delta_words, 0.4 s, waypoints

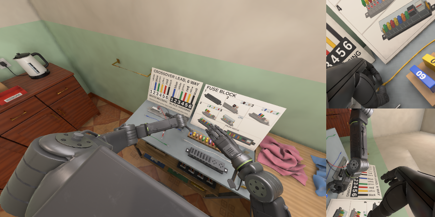R 232 456 211, 11 63 77, -70 -50 51, 81, tips 13 -10 103, 18 89 104, 3 90 105, -11 90 102, -24 88 86. L 153 694 416, 0 100 0, -51 1 -86, 4, tips 15 -28 90, 15 -52 91, 6 -37 62, -8 -34 56, -18 -33 50. Base. Head 29 50. Camera 699, 0 77 64, 100 0 0

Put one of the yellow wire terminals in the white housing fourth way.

R right 0t500500500i500500500 L down 10 near 1 tipaway 0 open 1t500500500i499500501m500500500r500500500l500500499 B500500500
